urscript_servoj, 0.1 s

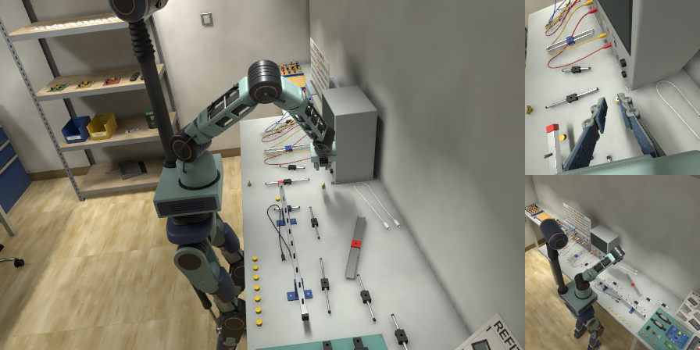R joints 28 49 37 112 27 24 -109, 501 183 145, 8 61 -79, 99 -12 0, 26. Torso joints 443. Base. Camera 271 -1134 994, -1 84 -55, 99 -5 -10
servoj([0.4886, 0.8488, 0.6451, 1.9576, 0.4626, 0.4261, -1.9102])
rq_move(207)
set_torso([0.443])
set_base([0.000, 0.000, 0.0000])

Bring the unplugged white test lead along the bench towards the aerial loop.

servoj([0.4664, 0.8598, 0.6282, 1.9160, 0.4543, 0.4488, -1.8948])
